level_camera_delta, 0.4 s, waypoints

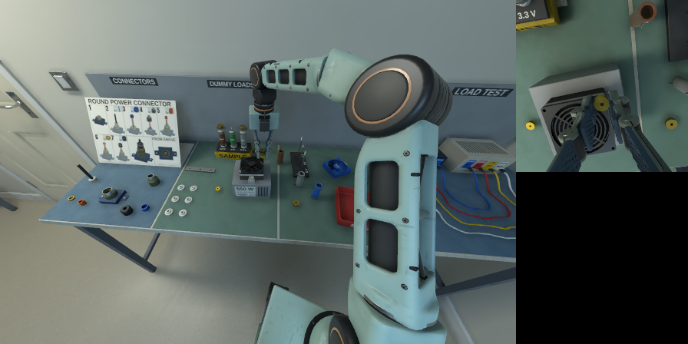R 19 438 527, 0 100 0, 100 0 3, 19. Camera 590, 0 72 69, 100 0 0

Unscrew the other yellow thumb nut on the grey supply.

R502500500500549500515
